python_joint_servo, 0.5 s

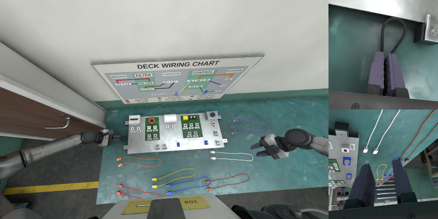R joints 11 104 -64 116 121 -48 54, 193 -484 156, -21 45 -87, -90 -43 0, 28. L joints 53 68 -108 105 116 -25 -88, 319 298 21, 0 -63 -78, -100 0 0, 5. Torso joints 523. Base. Head -4 69. Camera 216 -4 767, 36 -2 -93, -6 -100 0
right.servo_j([0.199, 1.824, -1.119, 2.024, 2.116, -0.834, 0.947])
right.gripper.move(0.028)
left.servo_j([0.930, 1.193, -1.890, 1.835, 2.025, -0.440, -1.541])
left.gripper.move(0.005)
torso.move(0.523)
base.move(0.000, 0.000, 0.000)
head.move(-0.063, 1.201)

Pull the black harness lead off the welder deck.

right.servo_j([0.199, 1.823, -1.118, 2.027, 2.115, -0.833, 0.949])
left.servo_j([0.797, 1.204, -1.747, 1.767, 2.278, -0.510, -1.827])
left.gripper.move(0.002)
